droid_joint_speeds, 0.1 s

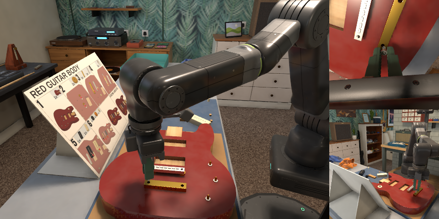R joints -54 49 47 0 84 -166, 490 485 106, 0 0 -100, -65 76 0, 10. Torso joints 337. Camera 307 824 471, 34 -82 -47, -92 -39 0

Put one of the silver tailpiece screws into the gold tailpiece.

[0.00, 0.01, 0.03, 0.00, -0.04, 0.00, 1.00, 0.000]
